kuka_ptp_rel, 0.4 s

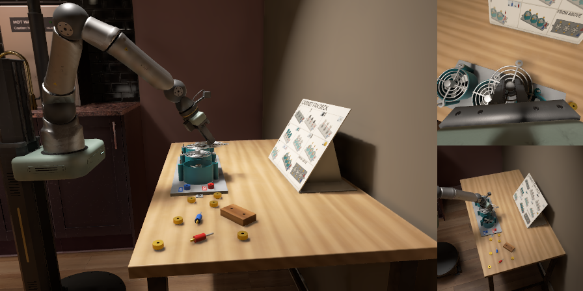R joints 59 41 56 114 -45 16 -1, 603 -80 141, 52 21 -82, 38 -92 1, 20. Torso joints 533. Camera 559 -1179 374, 7 97 -23, 100 -7 -2

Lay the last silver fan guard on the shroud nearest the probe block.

PTP_REL {A1 14.30, A2 5.38, A3 6.53, A4 2.37, A5 0.10, A6 3.33, A7 -12.63}
GRIP(0.0)
